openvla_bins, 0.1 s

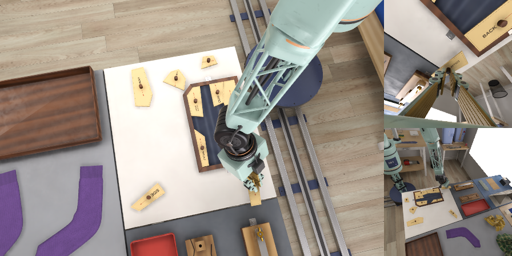R 214 189 941, 33 57 75, 70 -68 21, 12. Base. Camera 1033, 2 -27 -96

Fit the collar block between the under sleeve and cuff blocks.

125 122 129 128 132 141 0 128 128 128
